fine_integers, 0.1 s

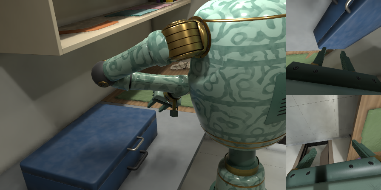R 361 -410 182, 27 -32 -91, 77 64 0, 110. L 326 173 227, 73 16 -66, 29 80 52, 45. Base. Camera -601 719 748, 81 -43 -39, -50 -86 -9
36104,-40950,18249,11601,24835,-2575,11000,32591,17282,22733,6313,22594,5009,4451,0,0,0

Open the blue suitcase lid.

36105,-40955,18259,11579,24839,-2556,11000,30137,19593,21373,7142,22411,6617,4451,7,-5,-3
